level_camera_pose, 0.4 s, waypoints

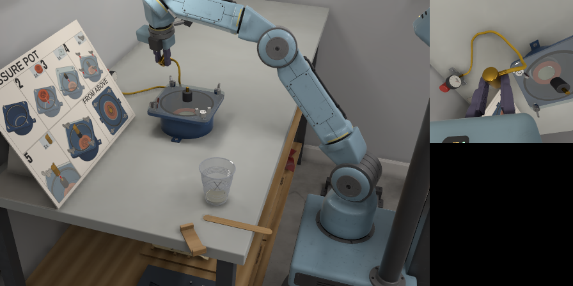R -119 593 1318, 8 98 20, 85 4 -53, 21. Camera 732, 2 55 84, 100 -3 0
R470648579508598520585504447021

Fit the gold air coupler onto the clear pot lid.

R464647571503591540599503486000
